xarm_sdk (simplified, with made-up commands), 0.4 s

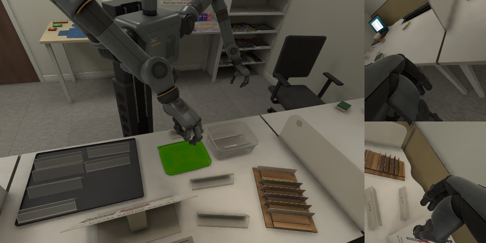R 479 -309 356, 1 2 -100, 100 -1 1, 40, tips 16 19 123, 26 75 125, 6 75 124, -13 40 66. L 391 459 148, 0 1 -100, -99 -10 0, 50, tips 18 6 123, 25 -60 124, 6 -60 124, -14 -60 120. Base. Camera 697 -686 814, -39 62 -68, 81 59 7
right.set_servo_cartesian([478.9, -308.6, 356.2, 179.5, -1.0, 89.6])
right.set_gripper_position(353)
right.move_thumb(16.3, 18.5, 123.4)
right.move_index(26.1, 74.7, 124.6)
right.move_middle(5.6, 75.1, 124.1)
right.move_ring(-13.1, 39.8, 66.3)
left.set_servo_cartesian([391.2, 458.5, 147.8, 180.0, 0.5, -84.1])
left.set_gripper_position(440)
left.move_thumb(17.6, 6.1, 122.9)
left.move_index(24.7, -60.1, 124.4)
left.move_middle(5.6, -60.2, 124.2)
left.move_ring(-13.8, -60.4, 120.5)
base.move(0.0, 0.0, 0.0)

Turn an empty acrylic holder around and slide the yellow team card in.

right.set_servo_cartesian([481.2, -308.3, 354.9, 179.7, -1.0, 89.6])
right.set_gripper_position(354)
right.move_thumb(16.4, 18.4, 123.4)
right.move_index(25.8, 74.7, 124.7)
right.move_middle(5.6, 75.0, 124.1)
right.move_ring(-13.2, 39.8, 66.4)
left.set_servo_cartesian([393.1, 459.1, 147.3, 179.8, 0.5, -84.1])
left.set_gripper_position(437)
left.move_thumb(17.7, 6.3, 122.9)
left.move_index(24.6, -60.3, 124.4)
left.move_middle(5.6, -60.1, 124.2)
left.move_ring(-13.9, -61.1, 120.7)
base.move(88.5, 0.0, 0.0)
